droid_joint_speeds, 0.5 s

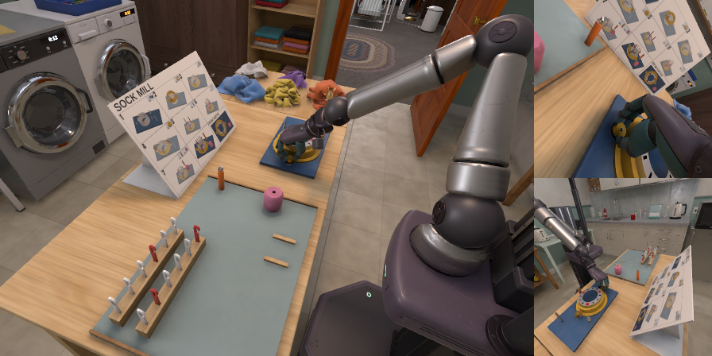R joints 76 42 57 113 -73 15 19, 502 -203 43, 2 -16 -99, 99 13 0, 16, tips 9 29 124, 25 60 124, 5 62 124, -10 43 56, -22 41 51. Torso joints 533. Base. Camera 286 516 624, 28 -69 -67, -90 -43 7

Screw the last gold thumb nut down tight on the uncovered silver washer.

[-0.04, -0.04, -0.06, 0.01, -0.05, -0.04, 0.10, 0.99, 0.005, 0.000, -0.002, -0.001, -0.002, 0.000, 0.000, 0.000, 0.000, 0.000, 0.000, 0.000, 0.000, 0.000, 0.000, 0.000, 0.000, 0.000, 0.000]
